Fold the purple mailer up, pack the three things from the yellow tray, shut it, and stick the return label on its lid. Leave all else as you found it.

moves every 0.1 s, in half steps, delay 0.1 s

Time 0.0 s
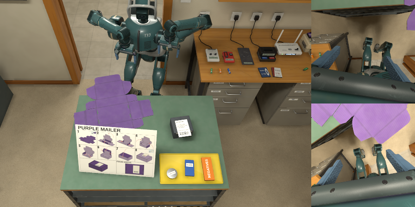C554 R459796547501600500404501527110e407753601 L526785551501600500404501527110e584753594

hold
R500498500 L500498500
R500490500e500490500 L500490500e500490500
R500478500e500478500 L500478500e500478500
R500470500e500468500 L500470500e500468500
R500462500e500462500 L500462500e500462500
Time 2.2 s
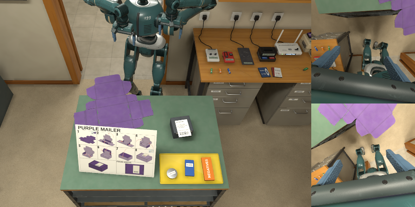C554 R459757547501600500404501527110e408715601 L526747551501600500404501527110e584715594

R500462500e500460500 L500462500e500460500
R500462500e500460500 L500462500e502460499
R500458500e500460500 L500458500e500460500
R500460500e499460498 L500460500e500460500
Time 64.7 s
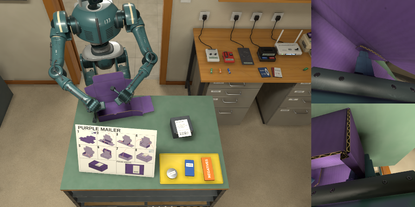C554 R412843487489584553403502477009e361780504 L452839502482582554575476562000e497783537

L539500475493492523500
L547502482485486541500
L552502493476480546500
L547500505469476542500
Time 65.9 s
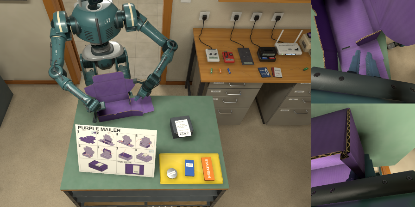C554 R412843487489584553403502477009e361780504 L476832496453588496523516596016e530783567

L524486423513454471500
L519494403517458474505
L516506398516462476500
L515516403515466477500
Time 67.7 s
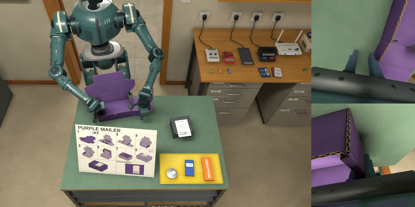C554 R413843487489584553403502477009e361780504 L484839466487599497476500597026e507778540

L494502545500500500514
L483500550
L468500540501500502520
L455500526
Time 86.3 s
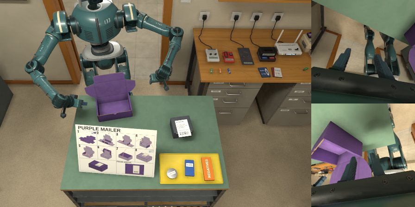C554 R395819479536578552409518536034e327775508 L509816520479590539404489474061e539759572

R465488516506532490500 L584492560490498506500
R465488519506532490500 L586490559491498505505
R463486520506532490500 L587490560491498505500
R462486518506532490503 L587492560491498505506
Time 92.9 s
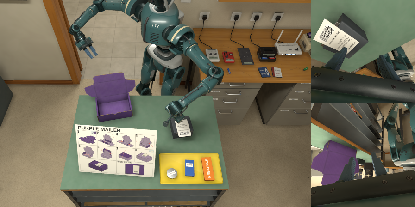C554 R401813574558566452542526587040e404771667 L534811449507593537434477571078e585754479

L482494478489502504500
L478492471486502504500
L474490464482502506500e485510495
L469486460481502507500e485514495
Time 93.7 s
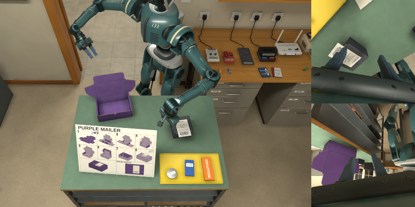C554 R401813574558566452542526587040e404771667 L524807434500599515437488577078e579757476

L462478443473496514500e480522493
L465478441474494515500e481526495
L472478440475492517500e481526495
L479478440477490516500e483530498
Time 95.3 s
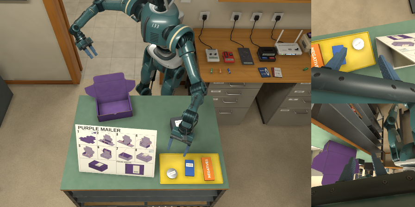C554 R401813574558566452542526587040e404772667 L537807389479586454407497537078e569787481

L595554495502472499500e506530522
L592554502502474499500e506530522
L586550508502476499500e506528522
L577546513502478496500e507522519
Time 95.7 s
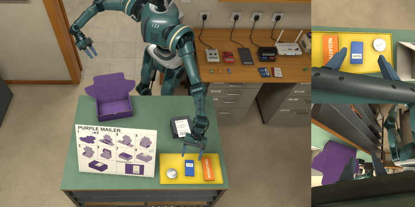C554 R401813573558566452542526587040e404771667 L558819388488586451402497518078e570795486

L568542513504482495500e506518518
L559536514503484498500e505516513
L549528513503488498500e504512511
L536520509502490496500
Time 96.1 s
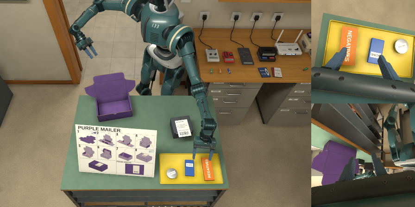C554 R401813574558566452542526587040e404772667 L573828391497588452400499504078e571799490

L523514507
L509508504
hold
hold
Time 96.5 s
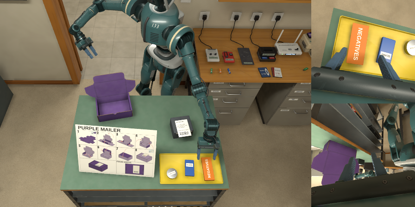C554 R401813573558566452542526587040e404771667 L579831393500588453400500499078e572800491

hold
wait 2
L499530482500496500500
L500560465
L500564465500496500500
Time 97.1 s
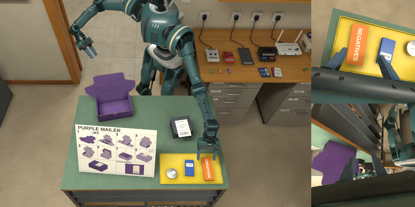C554 R401813574558566452542526587040e404771667 L579834391501588453400500499078e571800490

L502550471
L502532480498498501500
L501520490
hold
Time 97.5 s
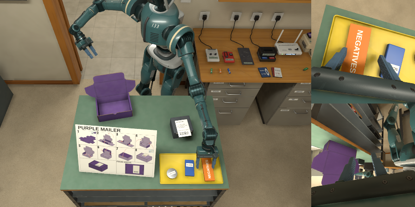C554 R401813574558566452542526587040e404771667 L579844385502588452400500497078e568795485

L499520498503500501464
hold
L497520499502502503500
hold
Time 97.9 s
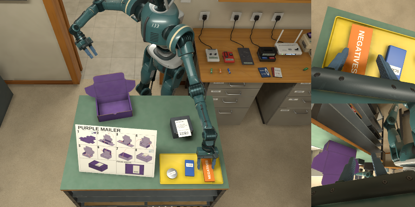C554 R401813574558566452542527587040e404771666 L580844385503588452400502496066e567794485

hold
hold
hold
hold
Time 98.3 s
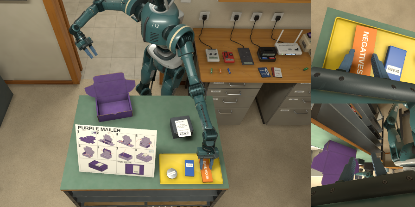C554 R401813574558566452542527587040e404772667 L580844384503587452400501497042e567794485

hold
hold
L501504497500500500500
hold
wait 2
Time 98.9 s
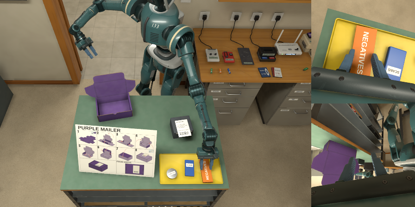C554 R401813574558566452542526587040e404772667 L580844384503587451400502497042e567795485

L500500500500500500500
hold
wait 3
L500502500500500500538
hold
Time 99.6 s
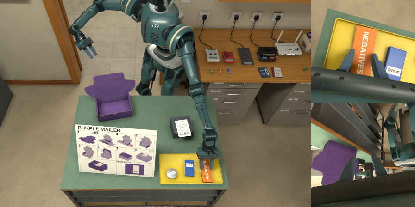C554 R401813574558566452542526587040e404771667 L580844384503587451400502497042e567795485

hold
hold
hold
hold
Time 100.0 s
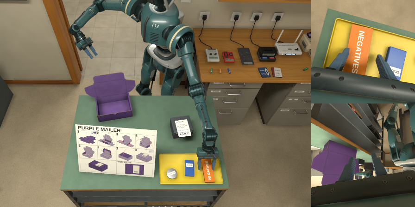C554 R401813574558566452542526587040e404771667 L580844384503587451400502497072e567795485

hold
hold
L497490511503500505500
L492472530506500506500
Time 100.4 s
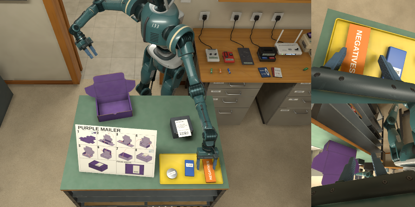C554 R401813574558566452542526587040e404771667 L580844384503587451400502497080e567795485

L494452541504502502496
L495440542
L499448531
L499474514
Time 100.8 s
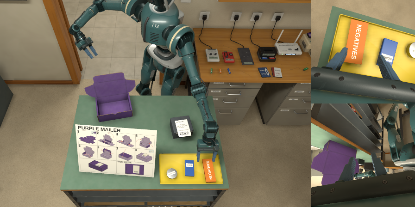C554 R401813574558566452542526587040e404771667 L579833392501588453400500497076e571800490

L499494503500500500500
hold
hold
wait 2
L505530476500498500500
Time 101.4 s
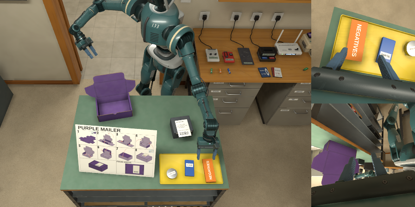C554 R401813573558566452542526587040e404771667 L579831393501588453400500497076e572800491

L509558453
L509562453500498500500
L508548463
L505534476497498499500
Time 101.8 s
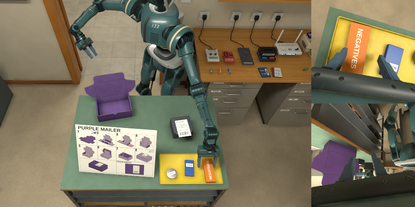C554 R401813573558566452542526587040e404771667 L580842385501589454400499496076e569795486

L501520486
L499520494
L499520498503500501466
hold
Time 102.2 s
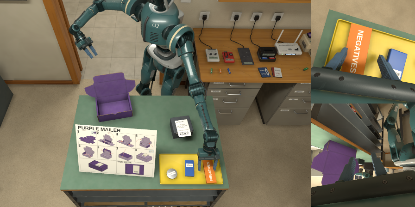C554 R401813574558566452542527587040e404771667 L581844382503588452400501495076e567791482

hold
hold
hold
hold
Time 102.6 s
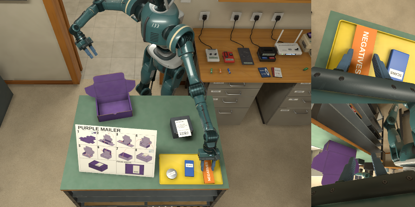C554 R401813574558566452542527587040e404772666 L581844382504588452400502495043e567791482

hold
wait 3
L501504497500500500500
hold
hold
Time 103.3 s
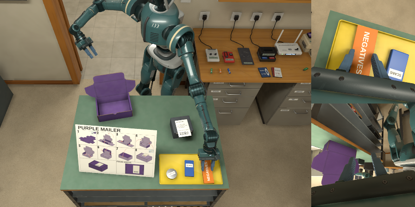C554 R401813574558566452542526587040e404772667 L581844382504588452400502495042e567791482

hold
L500502500500500500500
hold
hold
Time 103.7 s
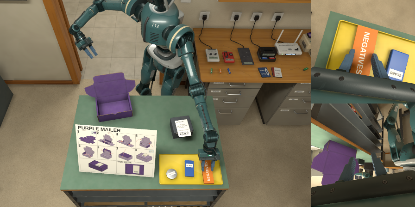C554 R401813574558566452542526587040e404772667 L581844382504588452400502495042e567791482

hold
hold
L500500500
hold
hold
hold
L500500500500500500538
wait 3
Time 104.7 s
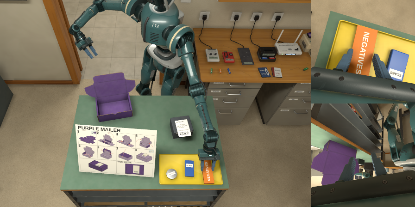C554 R401813574558566452542526587040e404771667 L581844382504588452400502495054e567791482

hold
hold
hold
hold
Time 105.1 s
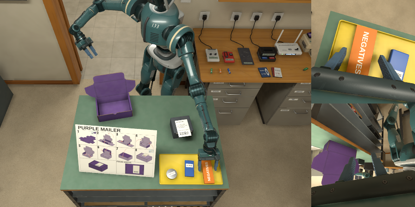C554 R401813573558566452542526587040e404771667 L581844382504588452400502495080e567791482

L499494505502500503500
L493476523503502505500
L490456538502502503496
L492442542
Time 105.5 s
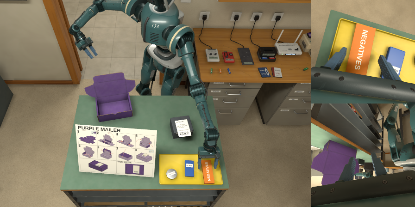C554 R401813573558566452542526587040e404771667 L580839386502588453400500495078e570795486

L497446534
L500472519
L500494504
hold
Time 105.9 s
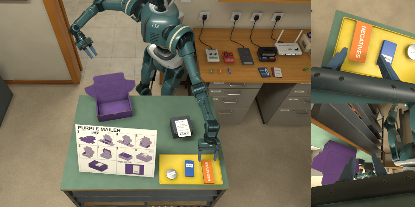C554 R401813574558566452542526587040e404771667 L580831391502588453400500495076e572798489

hold
hold
hold
L494530478500502500500
L491558457500504500500
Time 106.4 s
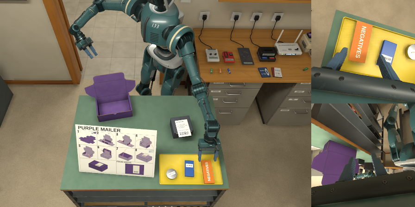C554 R401813574558566452542526587040e404771667 L580832390502588453400500495076e572798489

L492562456500504500500
L496550465
L498534478
L502522487499500498500
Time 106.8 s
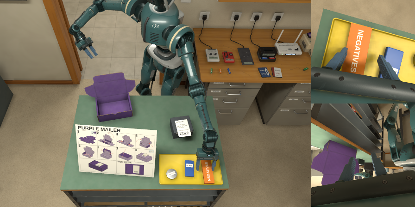C554 R401813574558566452542526587040e404771667 L578844382500588453400499498076e567791482

L501520495500500500466
L499520498
hold
hold
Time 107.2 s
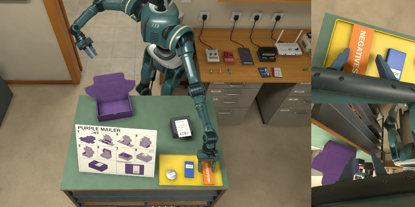C554 R401813574558566452542527587040e404771667 L579844380502588452400501498061e565788480

hold
hold
hold
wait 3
L501504497500500500500
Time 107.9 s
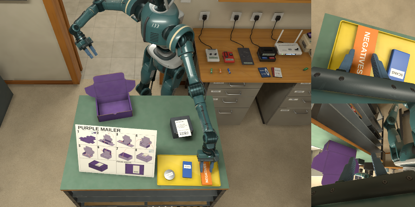C554 R401813574558566452542527587040e404772667 L579844380502587451400501498042e565788480

hold
L499504498
hold
L500500500500500500500
hold
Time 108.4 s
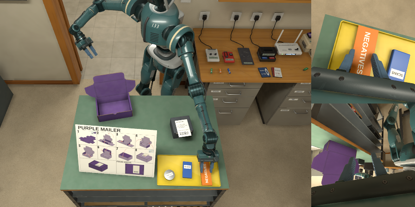C554 R401813574558566452542526587040e404772667 L579844380502587451400501498042e565788480

hold
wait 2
L500502500500500500538
hold
hold
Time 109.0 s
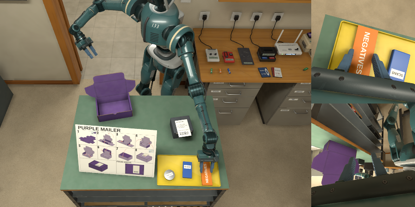C554 R401813574558566452542526587040e404771667 L579844380503587451400502498050e565788480

hold
hold
hold
hold
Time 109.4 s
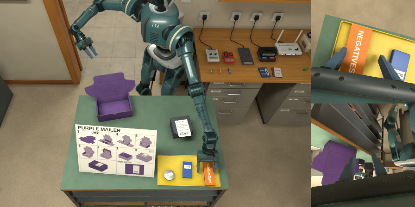C554 R401813574558566452542526587040e404771667 L579844380503587451400502498080e565788480

hold
L497490511504500502500
L492472530505502504500
L492452542502502503496
L496440544
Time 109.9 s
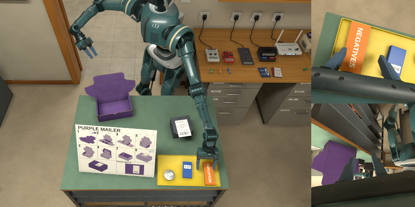C554 R401813573558566452542526587040e404771667 L579840384501588453400500498080e567791483

L498448532
L498474513
hold
hold
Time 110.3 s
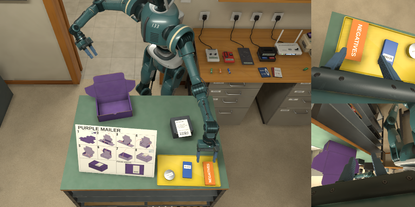C554 R401813574558566452542526587040e404771667 L578832389501588453400500498076e572797488

L502498499
hold
hold
hold
L505530476500502500500
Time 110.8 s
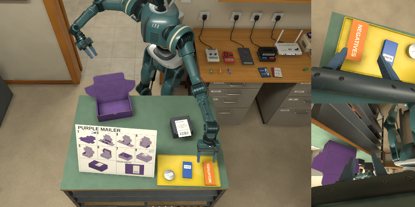C554 R401813573558566452542526587040e404771667 L578831389501588453400500498076e572797488

L510558454500506500500
L509562453
L506550464
L503534477
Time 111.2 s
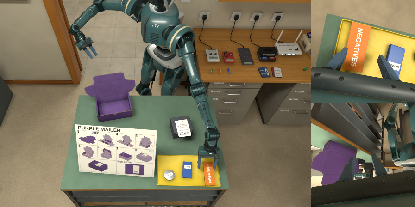C554 R401813573558566452542526587040e404771667 L580841382499588453400499501076e568789481

L502520487
L500520496500500500466
hold
hold
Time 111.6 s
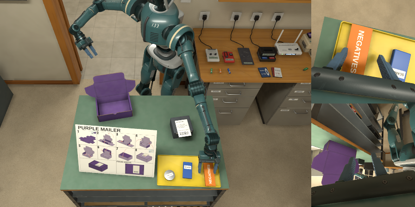C554 R401813574558566452542527587040e404771667 L581844378500588452400501501070e564779476

L491518505
hold
hold
hold
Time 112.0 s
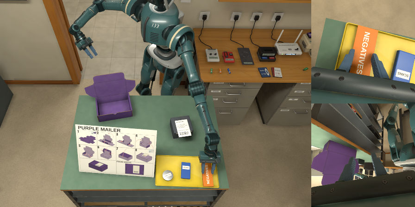C554 R401813574558566452542526587040e404772667 L581844378501587451400501501042e564780476

hold
L501504497500500500500
hold
L499504498
hold
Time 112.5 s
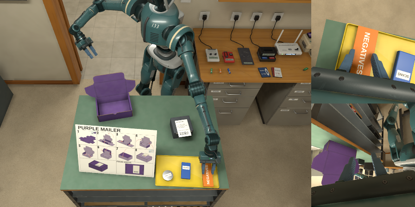C554 R401813574558566452542526587040e404772667 L581844378501587451400502501042e564780476

hold
L500500500500500500500
hold
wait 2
L500500500500500500538
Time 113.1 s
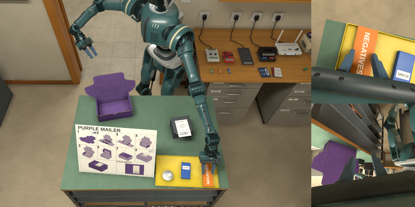C554 R401813574558566452542526587040e404771667 L581844378501587451400502501042e564780476

hold
hold
hold
hold
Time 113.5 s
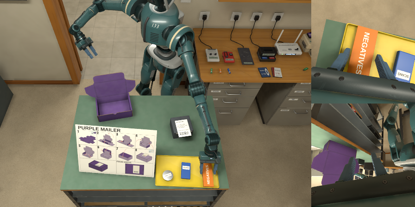C554 R401813574558566452542526587040e404771667 L581844378501587451400502501073e564780476

hold
hold
L495486515505502504500
L490472531
